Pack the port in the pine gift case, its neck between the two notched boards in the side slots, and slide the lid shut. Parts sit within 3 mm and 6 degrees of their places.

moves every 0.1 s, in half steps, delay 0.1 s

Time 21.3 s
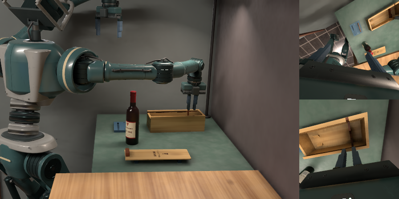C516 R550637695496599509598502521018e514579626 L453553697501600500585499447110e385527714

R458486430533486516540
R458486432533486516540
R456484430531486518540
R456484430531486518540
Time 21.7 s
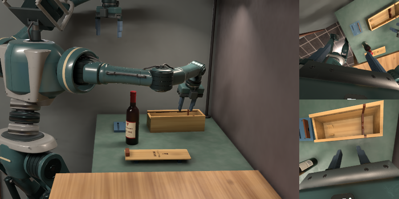C516 R541633680482593531594507532050e511580599 L453553697501600500585499447110e385527714

R458484430533488518500
R458484430533488518500
R458482430533486516500e456494428
R456484433531486516500e455500437 Le500504498
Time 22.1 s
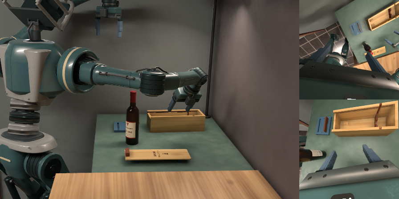C516 R532629665467580549590510543086e502578579 L453553697501600500585499447110e385527714

R451488435531486518500e457502442
R447492441533486516500
R445498443531486516500
R441502447531486516500
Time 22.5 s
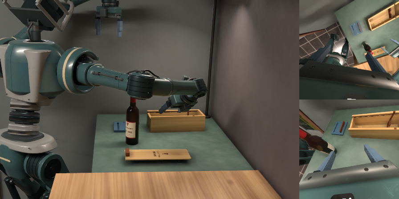C516 R522627651453562563583508554090e493578566 L453552697501600500585499447110e385527714

R439504449531486516500
R436506452531486516500
R436510458531486516500e471514478 Le502500500
R435518476525488513500
